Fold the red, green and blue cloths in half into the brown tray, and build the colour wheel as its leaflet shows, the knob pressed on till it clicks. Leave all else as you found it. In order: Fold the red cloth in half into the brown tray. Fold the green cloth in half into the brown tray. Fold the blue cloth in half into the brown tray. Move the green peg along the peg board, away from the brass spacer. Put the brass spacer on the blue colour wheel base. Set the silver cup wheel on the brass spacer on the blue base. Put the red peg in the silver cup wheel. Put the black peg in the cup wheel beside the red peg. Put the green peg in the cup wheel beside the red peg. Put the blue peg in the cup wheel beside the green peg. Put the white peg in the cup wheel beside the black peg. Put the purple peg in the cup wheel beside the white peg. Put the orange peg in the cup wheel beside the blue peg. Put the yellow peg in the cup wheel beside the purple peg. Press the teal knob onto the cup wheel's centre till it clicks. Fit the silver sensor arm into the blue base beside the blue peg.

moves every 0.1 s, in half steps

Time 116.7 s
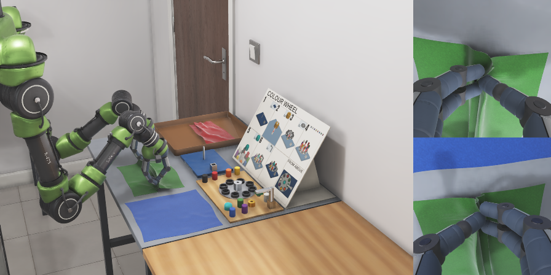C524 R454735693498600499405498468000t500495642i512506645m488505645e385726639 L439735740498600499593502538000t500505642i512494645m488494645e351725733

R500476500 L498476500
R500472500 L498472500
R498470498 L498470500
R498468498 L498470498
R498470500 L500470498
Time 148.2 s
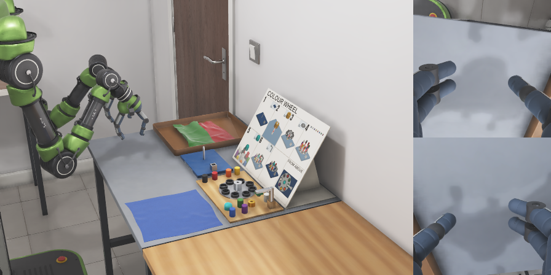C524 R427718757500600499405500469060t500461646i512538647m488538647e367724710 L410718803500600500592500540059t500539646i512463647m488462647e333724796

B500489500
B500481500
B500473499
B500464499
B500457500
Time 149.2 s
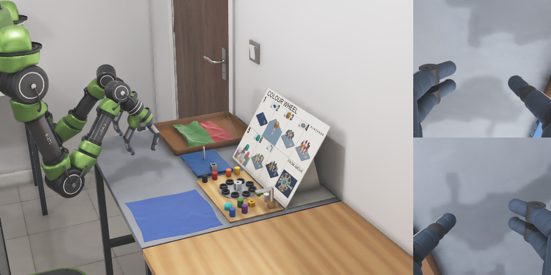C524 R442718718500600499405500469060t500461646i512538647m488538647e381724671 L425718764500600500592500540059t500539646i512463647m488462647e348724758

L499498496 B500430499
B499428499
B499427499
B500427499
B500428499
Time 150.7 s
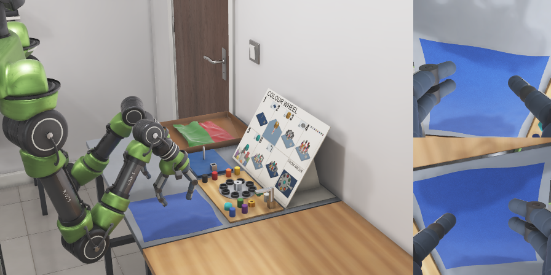C524 R476718630500600499405500469060t500461646i512538647m488538647e415724584 L459718676500600500592500539059t500539646i512463647m488462647e382724671

B500492500
hold
hold
R498506502 L498506502
R502516498 L502516498
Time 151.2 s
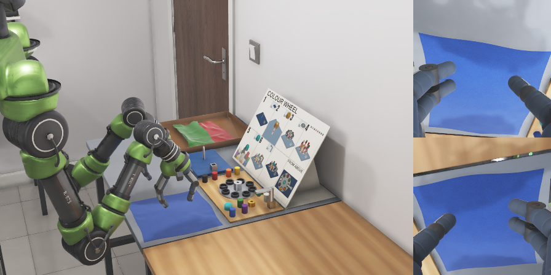C524 R476718629500600499405500469060t500461646i512538647m488538647e415724582 L459719675500600500592500539059t500539646i512463647m488462647e382724669

R503536495 L503534495
R506550497 L506550497
R506562499500498502500 L506560499
R508564501 L506566499498500500500
R508564499 L506566499
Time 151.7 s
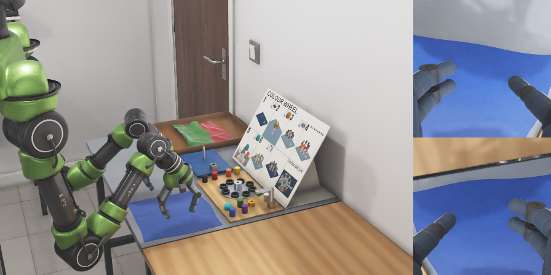C524 R478729629499600499405499469060t500461646i512538647m488538647e411725577 L461729674499600500592501539059t500539646i512463647m488462647e376725669

R508562499 L506562499
R504550499 L506548499500500500500
R502534500 L504534499
R500518500
hold
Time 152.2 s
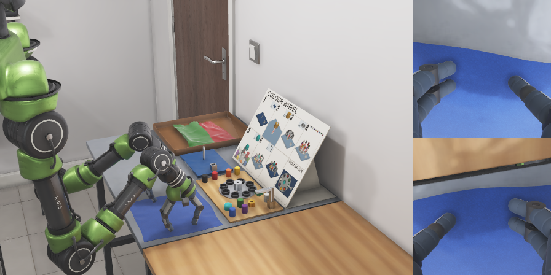C524 R479739629499600499405499469060t500461646i512538647m488538647e407726574 L462739674499600499592501539059t500539646i512463647m488462647e372726669

L498500498
R500498498
hold
L498500500
R498500500 L498502500
R498504500 L498506500
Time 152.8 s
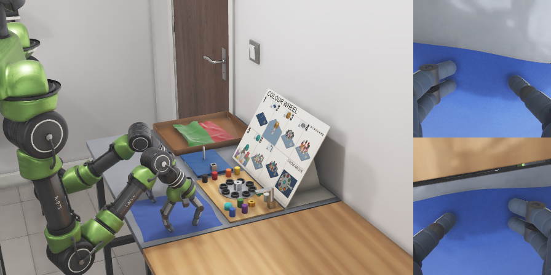C524 R479740628499600499405499469060t500461646i512538647m488538647e407726574 L462740674499600499592501539059t500539646i512463647m488462647e371726669

R498506500 L498508498
R498508498 L498508498
R498508498 L498508498
R498508498 L498508500
R500508500
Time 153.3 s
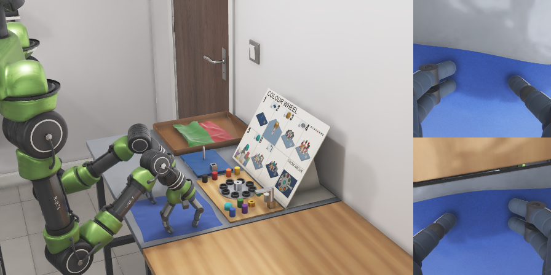C524 R479741628500600500405499469060t500461646i512538647m488538647e406726573 L462741674500600499592501539060t500539646i512463647m488462647e370726669

Li500499500
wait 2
Li500499500
hold
Rt500499500
hold
Lt500500499m500499500
Lm500500499
R498506498t500505500i500496500m500496500 Lt500495500i500504500m500504500
Rt500510499i500492499m500492499 Lt500490499i500507499m500508499
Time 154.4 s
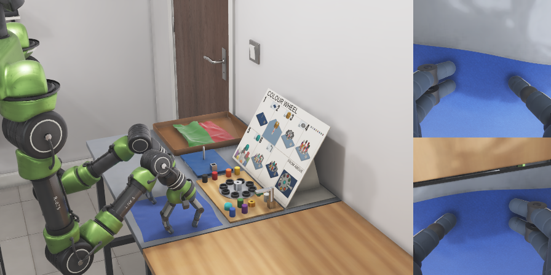C524 R479741628499600499405499469060t500462645i512538646m488538646e406726573 L462741674499600499592501539059t500539645i512462646m488462646e371726669

Rt500514498i500489499m500489499 Lt500485498i500511499m500511499
R498504500t500516497i500487498m500488498 L498504498t500483497i500513498m500512498
Rt500515497i500487498m500489498 L498504498t500485497i500513498m500511498
R500504500t500507499i500490499m500491499 L500504500t500492499i500511499m500508499
R500504500t500502501i500494500m500495500 L500504500t500498501i500507500m500503500
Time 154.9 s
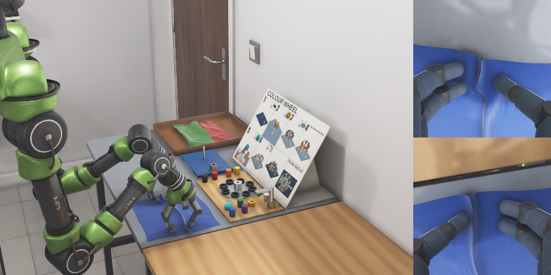C524 R479741628499600499405499469030t500479642i512527645m488525644e406726573 L462741674499600499592502539030t500521642i512472645m488476644e370726669

Rt500499502i500496501m500498501 L500504500t500502502i500505501m500501501
R500506500500498500500t500498502i500497501m500500501 L500506500t500503502m500499501
R500506500t500498501 Li500504501
Rm500501501 Lt500503502m500499501
R500506500500500500500t500497501
Rt500496501i500499501m500502501 Lt500505502i500502501m500498501
Rt500493501i500502501m500505501 L502506502t500508502i500499501m500496501
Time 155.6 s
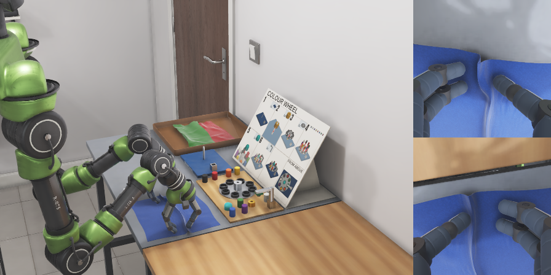C524 R479741628499600499405498468029t500478644i512526646m488523646e406726573 L462741674499600499592501539030t500521644i512473646m488476646e371726669

Rt500491502i500503501m500507501 Lt500510501i500498500m500494500
Rt500491502i500504501m500508501 Lt500510501i500497500m500494500
Rt500491502i500504501m500508501 Lt500510501m500494500
R500506498t500490501i500504501m500507501 Lt500510502i500497501
Rt500489501i500505501m500506501 Lt500510502m500496501
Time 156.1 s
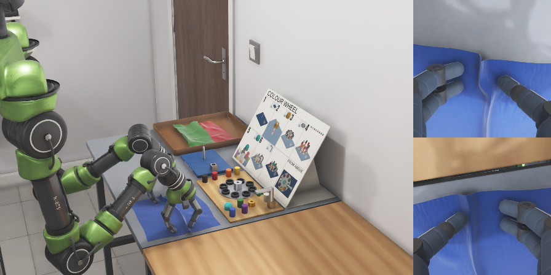C524 R479741628499600499405499468037t500473645i512527646m488528646e406726573 L462741674499600499592501539039t500527644i512471646m488471646e371726669

Rt500489501 Lt500511502
Ri500505501m500505501 Li500497501
Rt500496501i500503501m500503501 Lt500505502i500500501m500501501
Rt500505500i500497500m500497500 Lt500497500i500502500m500502500
Rt500513497i500491498m500491498 Lt500492498i500506499m500506499
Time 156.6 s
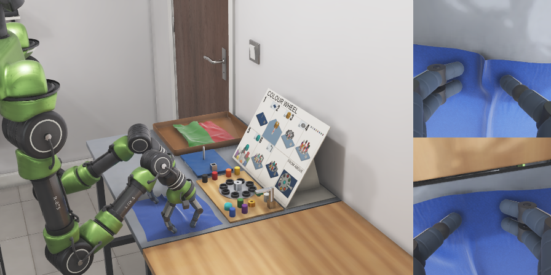C524 R479741629499600500405499468043t500468645i512528646m488529646e406726573 L462741674500600499592501539041t500529645i512471647m488470647e370726669

R498506498t500520495i500486497m500486497 Lt500488497i500509498m500509498
Rt500519495i500486497m500486497 Lt500487497i500510498m500510498
Rt500513496i500486497m500488497 L500506500t500487496i500513497m500512497
Rt500504500i500493499m500495500 Lt500493498i500512498m500508498
R500504500t500498502i500497501m500499501 Lt500498500i500509499m500503500
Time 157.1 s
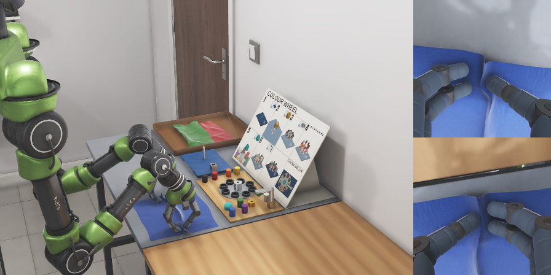C524 R479742628499600499405498468008t500489640i512514643m488514643e406726573 L462741674498600499592502539016t500513641i512478644m488482644e371726669

R500504500t500495503i500500502m500502502 Lt500503502i500505500m500499501
Rt500495503i500501502m500502502 L500504500t500504503i500503501m500498502
Rm500503502 Lt500504502i500502501m500498501
Rt500496502i500502502m500503502 L500506500t500504502i500501501m500497501
Rt500496502 Li500501501
Rt500495502i500504502m500505502 Lt500505502i500500501m500497501
Rt500492502i500507502m500508502 Lt500507502i500498501m500497501
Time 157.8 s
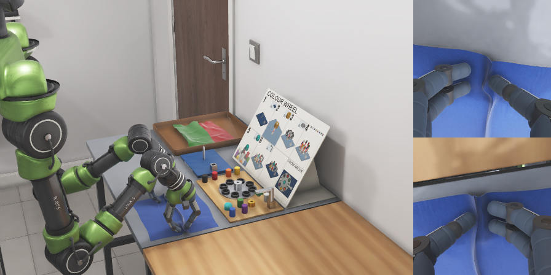C524 R479741628499600499405499468013t500484643i512515645m488514645e406726573 L462741674499600499592501539020t500516643i512479645m488480645e370726669

Rt500491502i500509502m500510502 Lt500509502i500497501m500496501
Rt500490502i500510502m500510502 Lt500510502
R498506498t500490502i500511502m500511502 L500506502t500510503i500497502m500495502
Rt500490502i500511502m500510502 Lt500511503i500496502
R498506498t500490502i500511502m500510502 L500506500t500511503m500495502
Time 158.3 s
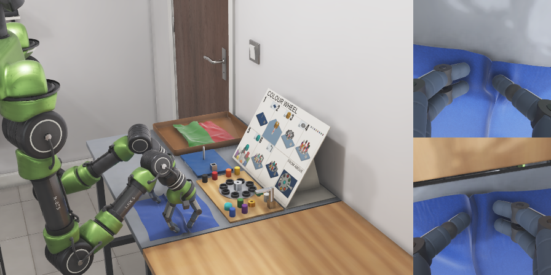C524 R479741628499600499405499468027t500477644i512521646m488521646e406726573 L462741674499600499592501539026t500521645i512478646m488478646e370726669

Rt500495502i500505502m500505502 Lt500505502i500498501m500498501
Rt500502500i500498500m500498500 Lt500505502i500499501m500499501
Rt500509498i500493499m500493499 L500506500
Rt500514495i500488497m500489497
R498506500t500516494i500487496m500487496 Lt500503501
Rt500512496i500487497m500488497 Lt500496499i500503499m500504499
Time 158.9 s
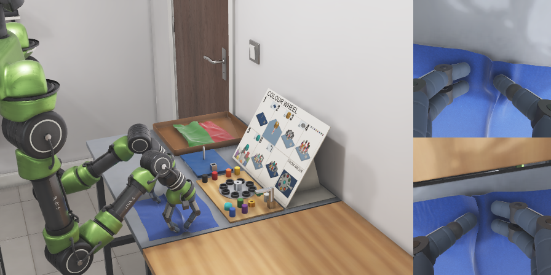C524 R479742628499600499405498468011t500488641i512516644m488515644e406726573 L462741674499600499592501539026t500522645i512478646m488478647e371726669

Rt500505499i500492498m500494499 Lt500491497i500507498m500508498
R500502500t500499502i500498501m500499501 Lt500489496i500509497m500510497
R500504498t500496504i500501502m500502502
Rt500495503i500502502m500503502 Lt500496499i500507499m500504499
Rt500495503i500502502m500503502 L500504500t500501501i500504500m500500501
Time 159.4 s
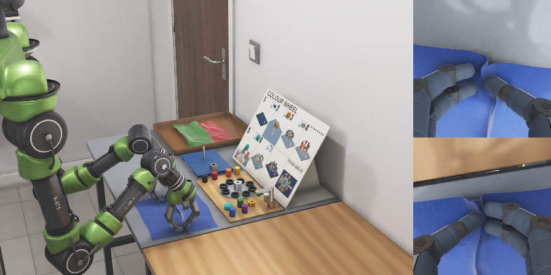C524 R479742629499600499405499468002t500491642i512510644m488510644e406726573 L462741674499600499592501539009t500511642i512483644m488487644e370726669

Lt500503502i500501501m500498501
Rt500495502i500503502m500504502 L500506500t500504502
R498508498t500495502 Lt500504502i500500501m500497501
Ri500503502m500504502
R498506498t500494502i500504502m500505502 Lt500504502m500497502
Rt500492503i500506503m500507503 Lt500505502i500499502m500496502
Rt500492503i500508502m500508502 L500506502t500506502
Rt500492503i500508502m500508502 L500506500
Rt500491503i500509502m500509502 L500506500t500506502i500499501m500495501
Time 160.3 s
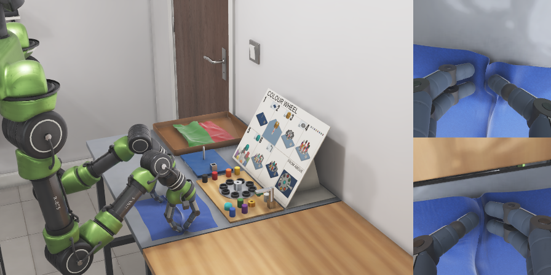C524 R479741628499600499405499468008t500488643i512512645m488513645e406726573 L462741674499600499592501539015t500516644i512483646m488485646e371726669

Ri500507503m500506503 Lt500502502i500501501m500498501
Rt500491504m500506503 L500506500t500498500i500501500m500502500
Rt500497501i500503501m500503501 Lt500493498i500505499m500506499
R500506498t500502500i500499500m500499500 L500506500t500489496i500509497m500510497
Rt500506498i500496499m500496499 Lt500489496i500510497m500510497
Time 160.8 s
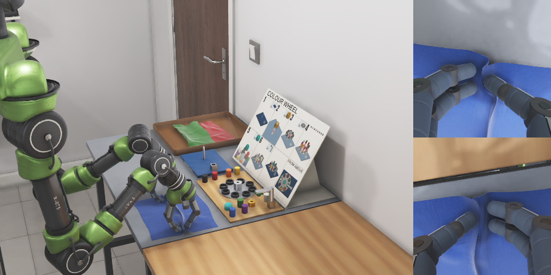C524 R479741629499600499405499468011t500486644i512514645m488514645e406726573 L462741674499600499592501539004t500509642i512486645m488489645e371726669

Rt500511496i500492498m500492498 Lt500490495i500511496m500511496
Rt500513495i500490497m500490497 L500504502500500500500t500495498i500508498m500506498
Rt500509496 Lt500498499i500505499m500503499
R500504500t500503500i500495499m500495499 L500504500t500501501i500503500m500502500
R500504500t500499501i500497500m500498500 L500506500t500502502i500501501m500501501
Rt500497503i500499501m500500501 Lt500503502i500500501m500500501
R500506500t500496502i500500501m500501501 Lt500504502m500499501
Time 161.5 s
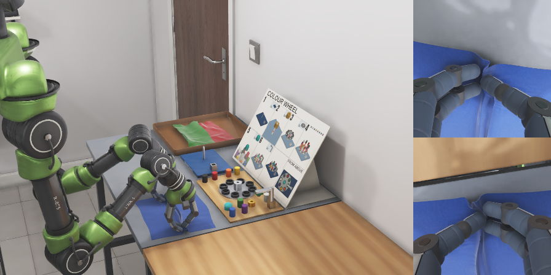C524 R479742628499600499405499468000t500496641i512509644m488508644e406726573 L462741674499600499592502539000t500507642i512489644m488492644e371726669

Rt500497502i500499501m500500501 Lt500501501i500501500m500500501
Rt500502499i500496499m500497499 Lt500496499i500504499m500503499
Rt500505498i500495499m500496499 Lt500490496i500509497m500508497
Rt500510495i500491497m500492497 Lt500488494i500511496m500510496
R502504500t500511494i500489496m500490496
Rt500511494 Li500511496m500510496
R502506500 Lt500490495
hold
L500506502
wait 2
R502504500 L500504502
R502500500 L500502502
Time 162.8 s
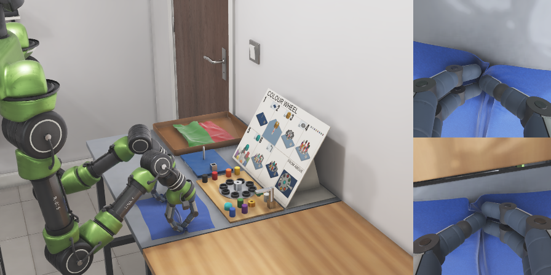C524 R479742628499600499405499468000t500495642i512508644m488507644e406726573 L462741674499600499592502539000t500505642i512490644m488493644e371726669

R500496500 L500496502
R500490500 L500490500
R500482500500500500500i500490496 L500484500
R498476498 L498478498t500491496i500510496
R498472498 L496474499m500507497
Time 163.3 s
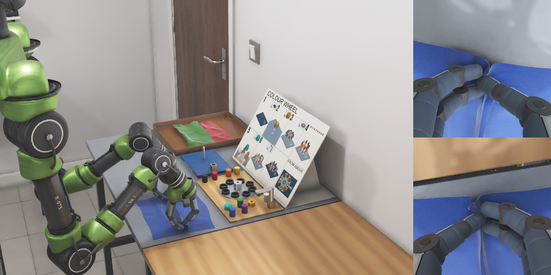C524 R480739629499600499405498468000t500495642i512507644m488507644e407726574 L462739674499600499592502539000t500503641i512492644m488497644e372726669

R498472498 L498470500
R498470500 L498470500i500511496
R498470500 L500470500t500491496m500508497
R498470500 L498472500
R498472498 L498470500
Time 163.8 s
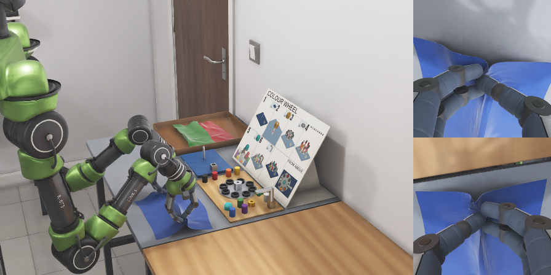C524 R479733629499600499405498468000t500495642i512507644m488507644e410726576 L462733674499600499592502539000t500503641i512492645m488497644e375725669

R498472498 L498472500t500490495i500512495m500508496
R500472498 L498472498m500509496
R500476500 L498478498
R500480500 L498480498
R498486500 L500486500
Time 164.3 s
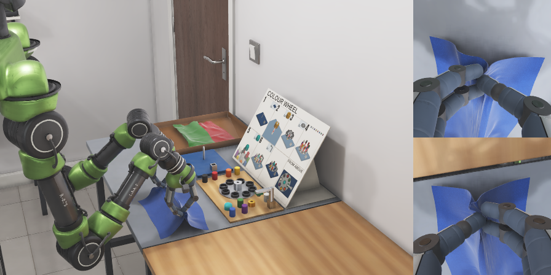C524 R479728628499600499405498468000t500495642i512507644m488507644e412725579 L462728674499600499592502539000t500503641i512492646m488497644e378725669

L500490500
hold
hold
R498498498
hold
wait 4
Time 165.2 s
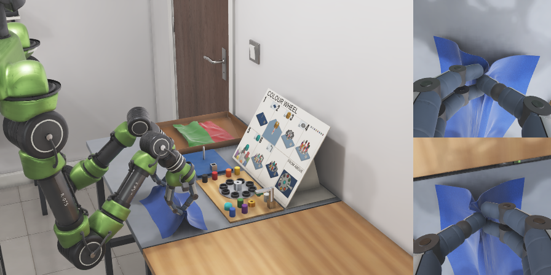C524 R479727628498600499405498468000t500495642i512507644m488507644e413725579 L462727674499600499592502539000t500503641i512493645m488497644e379725669

hold
hold
Lt500491496
hold
Lt500504504i500500502m500500502
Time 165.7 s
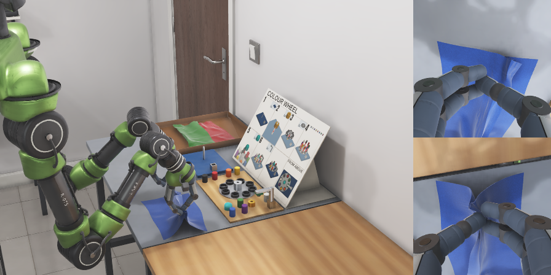C524 R479727628498600499405498468000t500495642i512507644m488507644e413725579 L462727674499600499592502539000t500502641i512496644m488497644e379725669

Lt500504504m500499502
Lt500501501i500501500m500502500
Lt500491496i500509496m500509496
Lt500493497i500506497m500507497
Lt500500501i500501500m500502500
Lm500501500
hold
L500498500m500502499
L504498499t500502500i500499500m500500499
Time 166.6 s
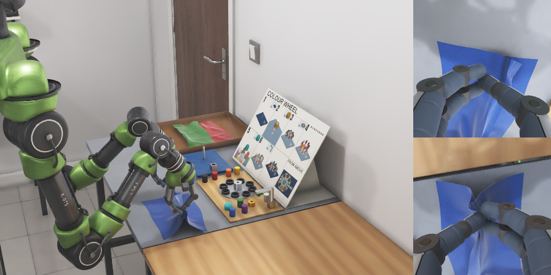C524 R479727628498600499405498468000t500495642i512507644m488507644e413725579 L462727674499600499592502539000t500504644i512495646m488496647e379725669

L506498499t500505501i500497500m500496500
L510500498t500509501i500492500m500491500
L512502500t500507501i500495500m500494500
L514502499t500509500i500491500m500491500
L514502499t500504500i500495500m500495500
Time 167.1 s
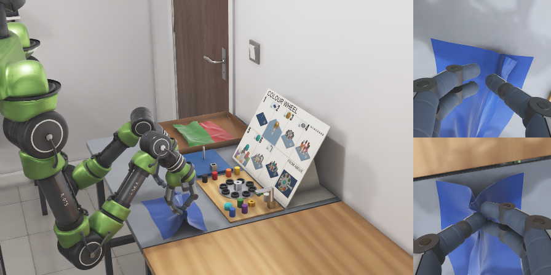C524 R479727628498600499405498468000t500495642i512507644m488507644e413725579 L465727674498600499592502539006t500512645i512489646m488489646e381724669

L516504499502502498500t500508500i500492500m500492500
L516504499t500505500i500495500m500495500
L516506499t500507500i500493500m500493500
L516506499
L516508499t500506500i500493500m500493500
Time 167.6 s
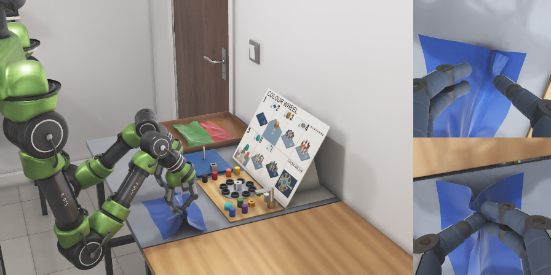C524 R479727628499600499405498468000t500495642i512507644m488507644e413725579 L469728674499600500592501538024t500521645i512480646m488480646e383724669

L516512499
L518520499t500505500i500495500m500495500
L516526497t500505500i500496500m500495500
L514532497
L508532499t500502500m500498500
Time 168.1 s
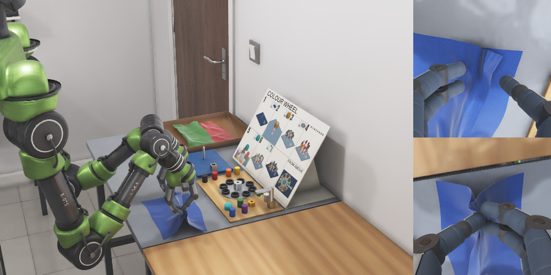C524 R479727628498600499405498468000t500495642i512507644m488507644e413725579 L472733674499600500592501538038t500529645i512473646m488473646e384723669

L502532500
L498528500
L498526500
L498520500
L500514498
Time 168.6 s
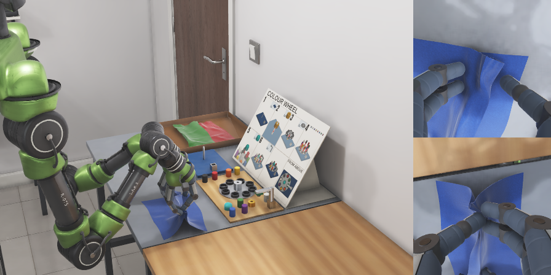C524 R479727628498600499405498468000t500495642i512507644m488507644e413725579 L473740674499600500592501538040t500529645i512473646m488472646e381724669

hold
L498504498
hold
L498500500
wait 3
Lt500496499i500503500m500503500
Lt500499500i500499500m500500501
Lt500495499i500504499m500504499
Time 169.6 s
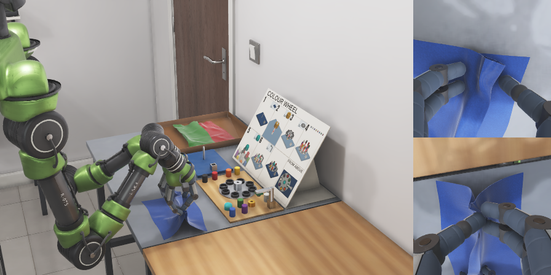C524 R479727628498600499405498468000t500495642i512507644m488507644e413725579 L473740674499600500592501538037t500528645i512474646m488473646e380724669

Lt500498500i500502500m500503500
Lt500495499i500505500m500505499
Lt500500501i500501501m500501501
Lt500496500i500502500m500503500
Lt500491498i500506498m500507498
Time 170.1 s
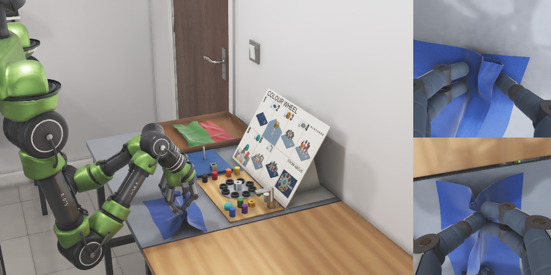C524 R479727628498600499405498468000t500495642i512507644m488507644e413725579 L473740674499600500592501538029t500523645i512477646m488477647e380724669

Lt500485495i500511497m500512496
Lt500484494i500513496m500513496
Li500510498
Lt500494499m500506499
Lt500499501m500503500
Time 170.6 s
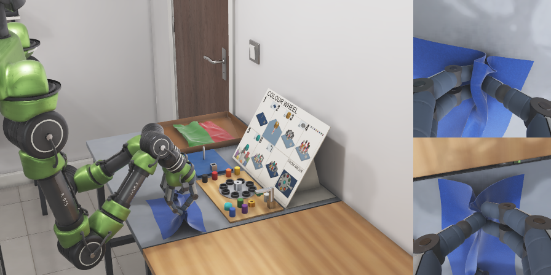C524 R479727628498600499405498468000t500495642i512507644m488507644e413725579 L473740674499600500592501538000t500506640i512490643m488491643e380724669

Li500501501m500502501
Lt500500502i500501501
Lt500499500i500502500m500502500
Lt500497500i500503500m500503500
Lt500494498i500506499m500506499
Lt500489495i500510497m500510497
L498500500t500486493i500512495m500512495
Lt500484492i500513494m500514494
Li500513494
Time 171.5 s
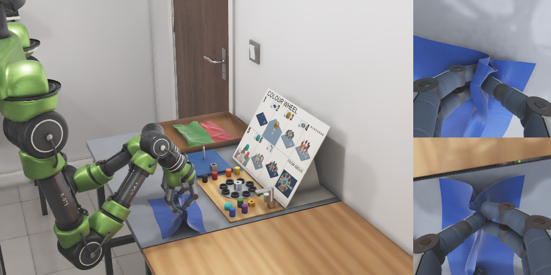C524 R479727628498600499405498468000t500495642i512507644m488507644e413725579 L473740674499600500592501538000t500505642i512493644m488493644e380724669

Lm500514494
Lt500484491
hold
Li500514493
hold
Li500514494
hold
hold
Lm500514493
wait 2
L498498498
L498496498
L498492498
L496488499
L494482499
L492478499
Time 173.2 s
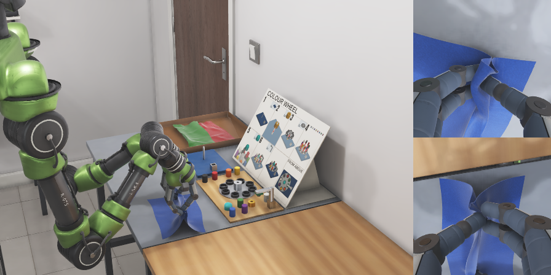C524 R479727628498600499405498468000t500495642i512507644m488507644e413725579 L472738674499600500592501538000t500505642i512493644m488493644e381724669

L491476498
L489474498
L487474496
L486474499
L483476497
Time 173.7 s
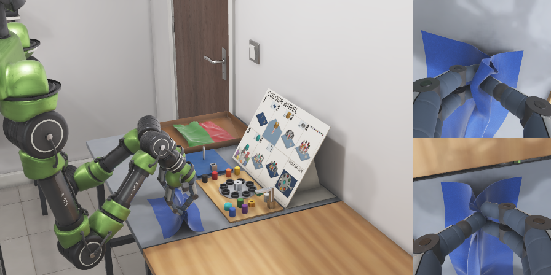C524 R479727628498600499405498468000t500495642i512507644m488507644e413725579 L470733674500600500592501538000t500505642i512493644m488494644e381724669

L481476497
L479478498
L477478498
L477480498
L479482498
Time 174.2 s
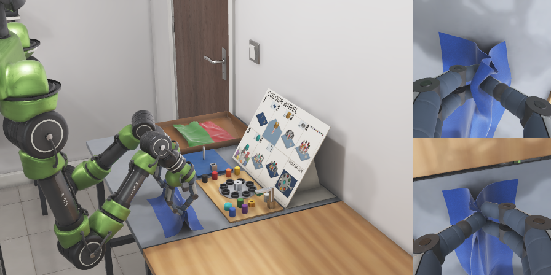C524 R479727628498600499405498468000t500495642i512507644m488507644e413725579 L466729673500600500592500538000t500505642i512493644m488494644e381724669

L481486497
L483490497
L487492498
L492494499
hold
